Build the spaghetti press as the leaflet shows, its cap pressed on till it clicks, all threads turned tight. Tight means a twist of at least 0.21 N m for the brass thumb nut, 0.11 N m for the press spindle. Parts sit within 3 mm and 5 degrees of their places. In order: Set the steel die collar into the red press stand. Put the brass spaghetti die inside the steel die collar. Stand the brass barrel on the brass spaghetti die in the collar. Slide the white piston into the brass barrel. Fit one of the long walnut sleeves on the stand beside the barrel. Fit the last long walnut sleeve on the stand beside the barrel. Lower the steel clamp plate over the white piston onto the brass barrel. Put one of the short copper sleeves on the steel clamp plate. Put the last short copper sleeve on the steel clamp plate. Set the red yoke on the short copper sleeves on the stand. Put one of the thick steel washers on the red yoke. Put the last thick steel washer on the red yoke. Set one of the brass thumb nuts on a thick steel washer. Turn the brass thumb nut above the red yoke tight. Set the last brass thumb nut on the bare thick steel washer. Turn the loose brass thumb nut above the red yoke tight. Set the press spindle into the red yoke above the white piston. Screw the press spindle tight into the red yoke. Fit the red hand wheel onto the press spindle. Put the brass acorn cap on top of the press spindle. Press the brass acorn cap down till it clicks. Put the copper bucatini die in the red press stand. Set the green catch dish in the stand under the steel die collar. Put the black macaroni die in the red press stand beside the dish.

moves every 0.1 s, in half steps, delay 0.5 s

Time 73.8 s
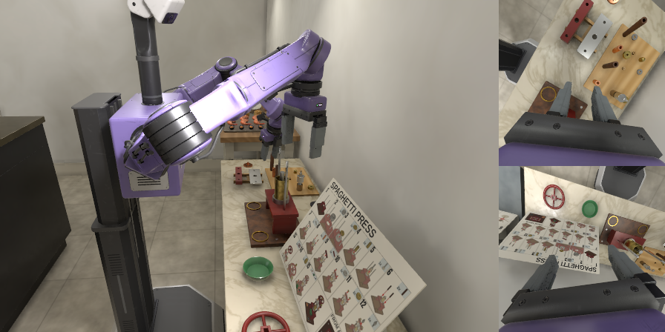C524 R531569425500600500449500586094e470542375 L523626548488594532591498541039e477547590

L511530521
L505518510
hold
hold
hold
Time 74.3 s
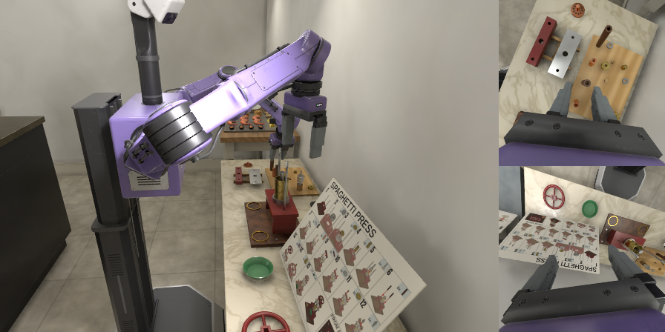C524 R531569425500600500449500586094e470542374 L531634566488590541596500528039e478555594

hold
hold
L498512503
L497528508e501516506
L496546510e506530506
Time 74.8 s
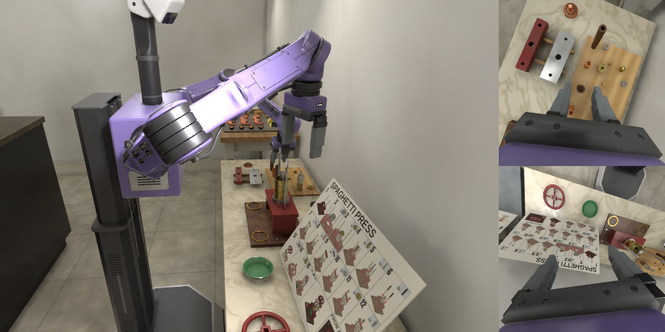C524 R531569425500600500449500586094e470542375 L532638568488590542596500527039e479556594

L499558506501500498489e509532501
L499558502e511534497
L500550500
L500534500500500500500
hold
L500508500
hold
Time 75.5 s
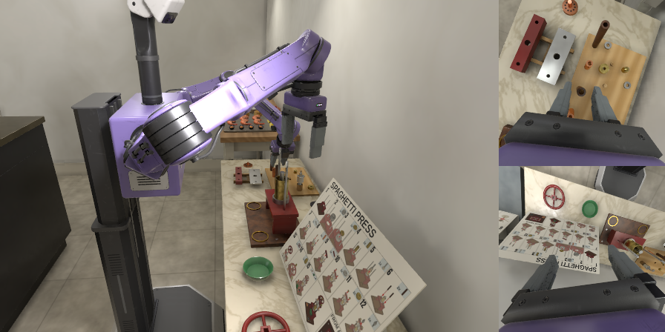C524 R531569425500600500449500586094e470542374 L532645569488590542596500527028e480561594

hold
L500500500500500500472
hold
hold
hold
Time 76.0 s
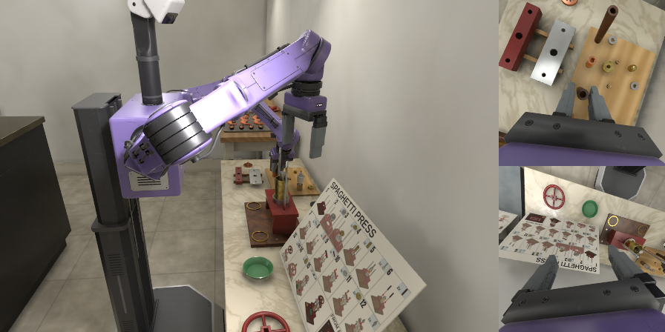C524 R531569425500600500449500586094e470542375 L532650569488590542596500527028e481563594

hold
hold
hold
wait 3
Le500510504
Le496516510
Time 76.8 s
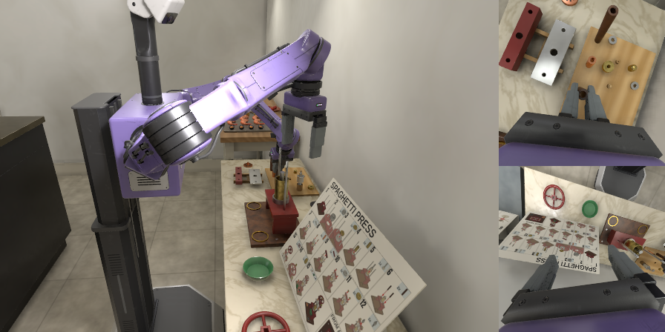C524 R531569425500600500449500586094e470542375 L532650569488590542596500527016e481563594

Le496530514
L500494500
L499480502
L499456502
L500426500
L498400499
L499378497e479438503
